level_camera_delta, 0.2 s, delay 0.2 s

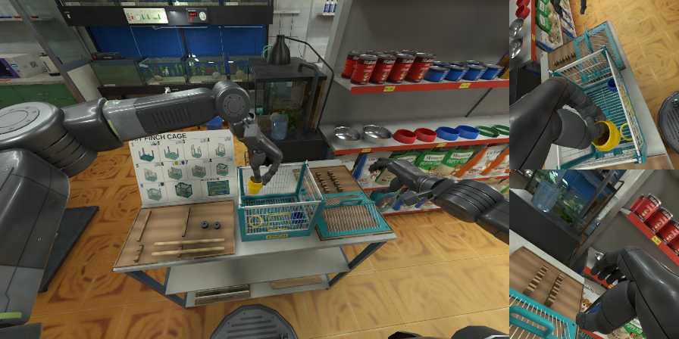R 416 420 398, -5 88 46, -10 -47 88, 60, tips 15 9 124, 21 84 126, 4 84 126, -12 84 122, -28 87 109. L 20 342 325, -17 97 -17, -93 -21 -29, 0, tips 15 -39 124, 24 -51 126, 6 -52 125, -10 -42 58, -22 -41 52. Base. Head -5 43. Camera 628, 0 68 73, 100 0 0

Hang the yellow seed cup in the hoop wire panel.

R499499500500500500499t500500500i500500500m500500500r500500500l500500500 L507522501501500500501t501493498i499503499m500503498r500500500l501500500 B500500500 E500499
